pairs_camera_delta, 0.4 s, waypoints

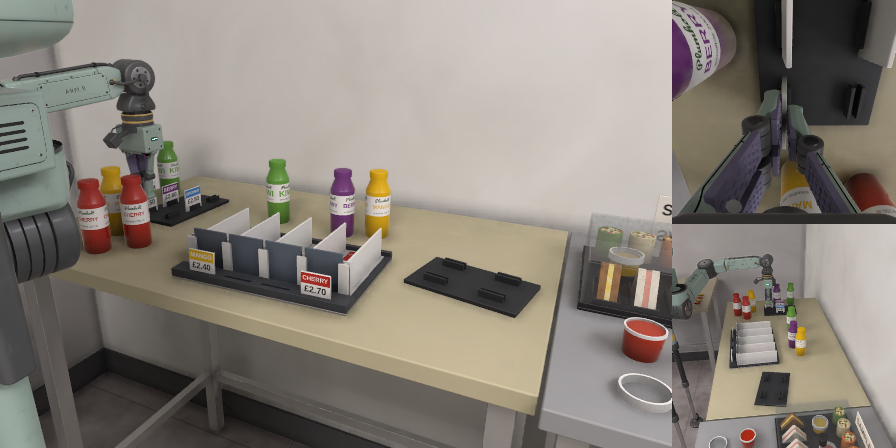R -420 -73 1159, 0 94 35, 89 16 -43, 4. Base. Camera 1241, 1 -94 -34

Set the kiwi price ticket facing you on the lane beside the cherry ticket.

position x=+0 y=-19 z=-7 grip=-4 | base forward=+0 left=+0 turn_left=+0.0
